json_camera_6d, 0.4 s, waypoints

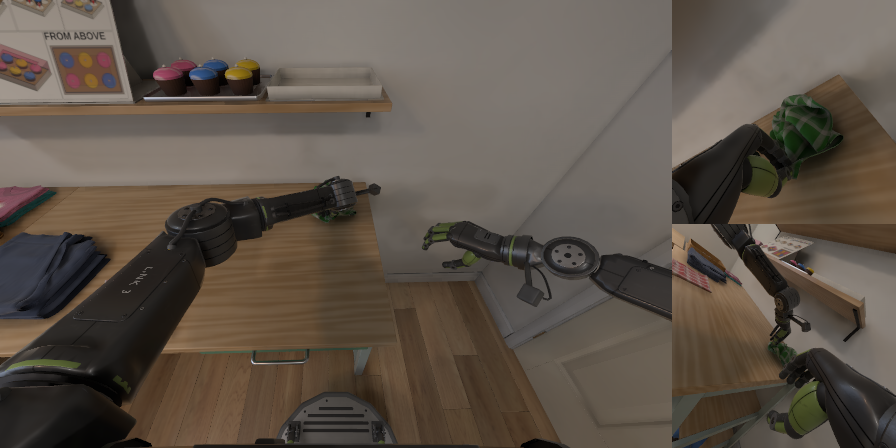R 246 74 544, -31 43 85, -68 -72 11, 48, tips 15 15 124, 21 78 126, 4 78 125, -12 79 122, -27 80 109. L -15 -35 749, -4 60 80, 32 77 -56, 0, tips 16 -45 122, 18 -56 126, 4 -54 124, -12 -50 122, -27 -51 109. Base. Head 0 46. Camera 1432, 0 -70 -72
{"right": {"position": [0.246, 0.074, 0.544], "rotation": [-0.660, 0.547, -0.515, -0.684, -0.721, 0.111], "gripper": 0.048, "thumb": [0.015, 0.015, 0.124], "index": [0.021, 0.078, 0.126], "middle": [0.004, 0.078, 0.125], "ring": [-0.012, 0.079, 0.122], "little": [-0.027, 0.080, 0.109]}, "left": {"position": [-0.015, -0.035, 0.749], "rotation": [0.946, -0.231, 0.225, 0.320, 0.765, -0.558], "gripper": 0.000, "thumb": [0.016, -0.045, 0.122], "index": [0.018, -0.056, 0.126], "middle": [0.004, -0.054, 0.124], "ring": [-0.012, -0.050, 0.122], "little": [-0.027, -0.051, 0.109]}, "base": [0.000, 0.000, 0.000], "head": [0.001, 0.799]}

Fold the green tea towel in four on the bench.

{"right": {"position": [0.247, 0.074, 0.544], "rotation": [-0.660, 0.547, -0.515, -0.684, -0.720, 0.111], "gripper": 0.047, "thumb": [0.015, 0.015, 0.124], "index": [0.021, 0.078, 0.126], "middle": [0.004, 0.078, 0.125], "ring": [-0.012, 0.078, 0.122], "little": [-0.027, 0.080, 0.109]}, "left": {"position": [-0.014, -0.057, 0.712], "rotation": [0.962, -0.193, 0.191, 0.263, 0.839, -0.476], "gripper": 0.000, "thumb": [0.019, -0.070, 0.109], "index": [0.019, -0.036, 0.118], "middle": [0.005, -0.046, 0.120], "ring": [-0.012, -0.049, 0.122], "little": [-0.027, -0.051, 0.109]}, "base": [0.000, 0.000, 0.000], "head": [0.002, 0.799]}
